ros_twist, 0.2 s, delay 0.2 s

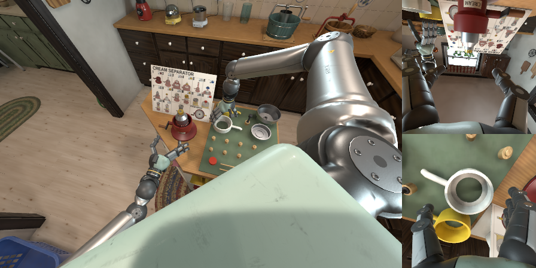R 508 -410 99, 0 0 -100, 25 97 0, 126, tips 0 -80 142, 23 78 144, 0 78 144, -23 78 144. L 475 -51 169, 73 -68 0, 68 73 -1, 93, tips 0 56 145, 23 -99 132, 0 -54 146, -23 -99 133. Base. Head -29 57. Camera 115 -35 739, 47 -26 -84, -48 -88 0

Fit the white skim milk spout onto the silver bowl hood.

right_twist: {linear: {x: 0.004, y: -0.004, z: -0.112}, angular: {x: 0.00, y: 0.00, z: 0.00}}
right_gripper: {position: 0.126}
right_thumb: {thumb_x: 0.000, thumb_y: 0.000, thumb_z: 0.000}
right_index: {index_x: 0.000, index_y: 0.000, index_z: 0.000}
right_middle: {middle_x: 0.000, middle_y: 0.000, middle_z: 0.000}
right_ring: {ring_x: 0.000, ring_y: 0.000, ring_z: 0.000}
left_twist: {linear: {x: 0.000, y: 0.000, z: 0.000}, angular: {x: 0.00, y: 0.00, z: 0.00}}
left_gripper: {position: 0.092}
left_thumb: {thumb_x: 0.000, thumb_y: 0.000, thumb_z: 0.000}
left_index: {index_x: 0.000, index_y: 0.000, index_z: 0.000}
left_middle: {middle_x: 0.000, middle_y: 0.000, middle_z: 0.000}
left_ring: {ring_x: 0.000, ring_y: 0.000, ring_z: 0.000}
cmd_vel: {linear: {x: 0.000, y: 0.000}, angular: {z: 0.00}}
head: {pan: 0.00, tilt: 0.00}
